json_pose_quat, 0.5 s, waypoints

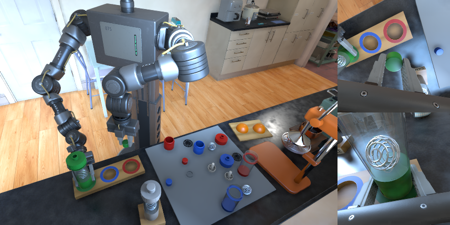R 629 56 40, 66 66 -35, 71 -71 0, 56. L 499 201 219, -1 0 -100, -14 99 0, 28. Base. Camera 945 514 835, -73 -22 -65, -34 94 5
{"right": {"position": [0.629, 0.056, 0.040], "rotation": [0.217, -0.760, -0.314, -0.526], "gripper": 0.056}, "left": {"position": [0.499, 0.201, 0.219], "rotation": [0.005, 0.070, -0.998, 0.000], "gripper": 0.028}, "base": [0.000, 0.000, 0.000]}

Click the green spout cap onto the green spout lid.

{"right": {"gripper": 0.046}, "left": {"position": [0.582, 0.109, 0.241], "rotation": [0.001, 0.127, -0.992, 0.001], "gripper": 0.020}}
